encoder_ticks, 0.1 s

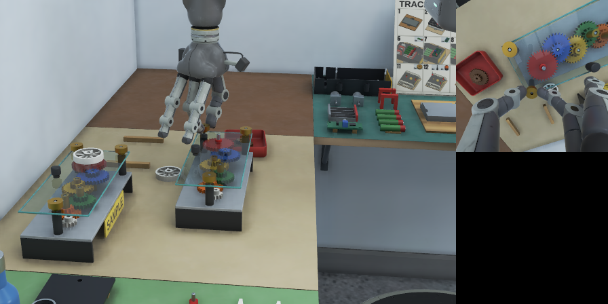R joints -4 55 6 96 -16 34 -59, 619 88 119, 0 2 -100, 44 90 2, 19, tips 0 -23 175, 30 106 171, 0 20 178, -30 107 170. Torso joints 901. Base. Camera 400 1452 603, 11 -92 -37, -99 -13 1
2000,2675,2111,3136,1868,2438,1374,19,0,-23,175,30,106,171,0,20,178,-30,107,170,901,0,0,2048

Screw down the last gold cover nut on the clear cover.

1941,2676,2040,3130,1957,2440,1594,4,0,-15,173,30,106,171,0,8,173,-30,100,175,901,0,0,2048
